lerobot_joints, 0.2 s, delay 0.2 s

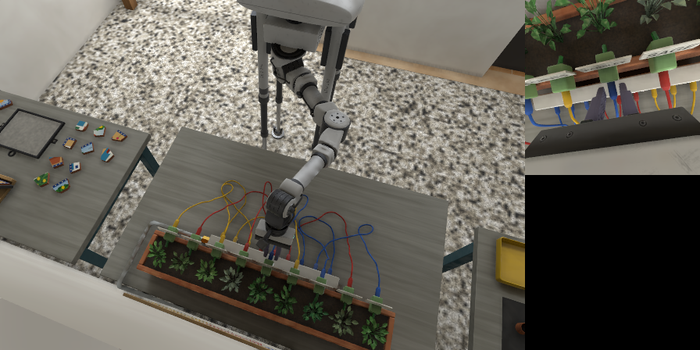R joints -48 97 82 66 96 77 -20, 944 168 135, 43 2 -90, 1 -100 -2, 25. Torso joints 602. Base. Camera 1179 252 1169, -42 -18 -89, -33 94 -3
{"j1.pos": -48.4, "j2.pos": 96.9, "j3.pos": 81.6, "j4.pos": 66.3, "j5.pos": 96.3, "j6.pos": 76.9, "j7.pos": -19.5, "grip.pos": 23, "t1.pos": 602.2, "forward.pos": 0.0, "left.pos": 0.0, "turn_left.pos": 0.0}

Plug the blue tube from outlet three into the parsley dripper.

{"j1.pos": -50.0, "j2.pos": 97.7, "j3.pos": 81.0, "j4.pos": 68.8, "j5.pos": 95.7, "j6.pos": 77.8, "j7.pos": -20.6, "grip.pos": 30, "t1.pos": 602.3, "forward.pos": 0.0, "left.pos": 0.0, "turn_left.pos": 0.0}
